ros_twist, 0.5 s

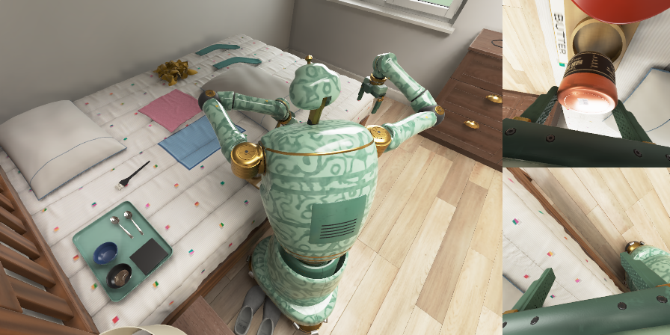R 518 -430 209, -1 -1 -100, -99 -13 1, 104. L 514 -54 116, 27 -48 -83, 87 50 -1, 84. Base. Camera -358 357 923, 63 -15 -76, -21 -98 2

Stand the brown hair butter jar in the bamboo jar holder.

right_twist: {linear: {x: 0.000, y: 0.000, z: 0.000}, angular: {x: 0.00, y: 0.00, z: 0.00}}
right_gripper: {position: 0.104}
left_twist: {linear: {x: -0.018, y: 0.039, z: -0.027}, angular: {x: 0.29, y: 0.16, z: 0.00}}
left_gripper: {position: 0.061}
cmd_vel: {linear: {x: 0.000, y: 0.000}, angular: {z: 0.000}}
